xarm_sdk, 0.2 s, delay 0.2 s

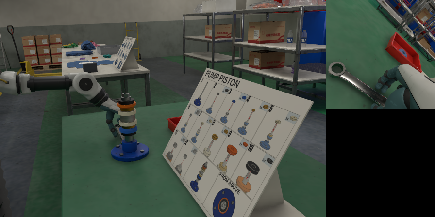R 594 -318 821, 2 -6 -100, 99 -10 3, 29, tips 15 25 124, 23 69 126, 6 69 126, -10 40 66, -22 39 59. Base. Camera 333 -1316 1209, 38 88 -29, 91 -40 -4
arm.set_servo_cartesian([593.9, -318.3, 820.9, 178.5, 3.6, 83.9])
arm.set_gripper_position(261)
arm.move_thumb(15.4, 24.7, 124.1)
arm.move_index(23.3, 69.1, 125.6)
arm.move_middle(6.0, 69.2, 125.5)
arm.move_ring(-10.0, 40.1, 66.0)
arm.move_little(-21.6, 39.2, 59.3)
base.move(0.0, 0.0, 0.0)

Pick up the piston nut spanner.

arm.set_servo_cartesian([593.3, -317.7, 813.5, 178.5, 3.6, 83.9])
arm.set_gripper_position(277)
arm.move_thumb(15.4, 23.3, 124.3)
arm.move_index(23.3, 69.7, 125.7)
arm.move_middle(6.0, 69.7, 125.7)
arm.move_ring(-10.0, 40.2, 66.4)
arm.move_little(-21.4, 39.3, 59.4)
base.move(-0.2, 0.0, 0.0)
